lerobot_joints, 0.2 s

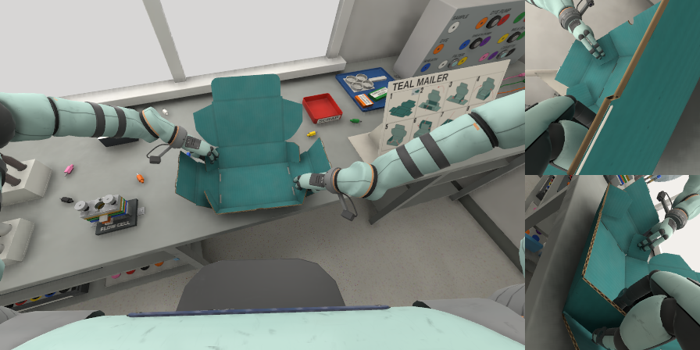R joints 90 58 -129 123 -14 -32 97, 383 -136 54, 32 0 -95, 29 95 10, 5, tips 13 30 105, 17 48 106, 4 48 106. L joints 83 53 -114 80 -18 41 50, 490 158 57, 16 -17 -97, 16 98 -14, 0, tips 13 -33 104, 18 -42 105, 4 -43 104. Torso joints 321. Base. Head -1 55. Camera 91 -2 597, 53 -1 -85, -3 -100 0
{"right_j1.pos": 89.9, "right_j2.pos": 58.0, "right_j3.pos": -128.7, "right_j4.pos": 123.4, "right_j5.pos": -14.3, "right_j6.pos": -31.7, "right_j7.pos": 96.6, "right_grip.pos": 6, "right_thumb_x.pos": 13.1, "right_thumb_y.pos": 30.2, "right_thumb_z.pos": 104.9, "right_index_x.pos": 17.5, "right_index_y.pos": 48.2, "right_index_z.pos": 105.6, "right_middle_x.pos": 3.8, "right_middle_y.pos": 47.7, "right_middle_z.pos": 105.8, "left_j1.pos": 83.2, "left_j2.pos": 52.6, "left_j3.pos": -114.0, "left_j4.pos": 80.3, "left_j5.pos": -18.1, "left_j6.pos": 40.7, "left_j7.pos": 50.1, "left_grip.pos": 0, "left_thumb_x.pos": 12.9, "left_thumb_y.pos": -33.1, "left_thumb_z.pos": 103.5, "left_index_x.pos": 17.5, "left_index_y.pos": -42.3, "left_index_z.pos": 104.9, "left_middle_x.pos": 4.2, "left_middle_y.pos": -43.3, "left_middle_z.pos": 104.4, "t1.pos": 321.0, "forward.pos": 0.0, "left.pos": 0.0, "turn_left.pos": 0.0, "pan.pos": -1.5, "tilt.pos": 54.8}

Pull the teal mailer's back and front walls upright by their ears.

{"right_j1.pos": 92.2, "right_j2.pos": 56.1, "right_j3.pos": -130.2, "right_j4.pos": 122.0, "right_j5.pos": -13.2, "right_j6.pos": -29.1, "right_j7.pos": 95.3, "right_grip.pos": 0, "right_thumb_x.pos": 13.1, "right_thumb_y.pos": 36.3, "right_thumb_z.pos": 104.9, "right_index_x.pos": 17.5, "right_index_y.pos": 42.2, "right_index_z.pos": 105.6, "right_middle_x.pos": 3.8, "right_middle_y.pos": 42.2, "right_middle_z.pos": 105.8, "left_j1.pos": 83.4, "left_j2.pos": 52.6, "left_j3.pos": -114.4, "left_j4.pos": 81.1, "left_j5.pos": -18.0, "left_j6.pos": 39.2, "left_j7.pos": 50.9, "left_grip.pos": 0, "left_thumb_x.pos": 19.5, "left_thumb_y.pos": -69.8, "left_thumb_z.pos": 79.1, "left_index_x.pos": 15.4, "left_index_y.pos": -17.2, "left_index_z.pos": 88.8, "left_middle_x.pos": 4.2, "left_middle_y.pos": -30.5, "left_middle_z.pos": 96.9, "t1.pos": 320.9, "forward.pos": 0.0, "left.pos": 0.0, "turn_left.pos": 0.0, "pan.pos": -1.5, "tilt.pos": 54.7}
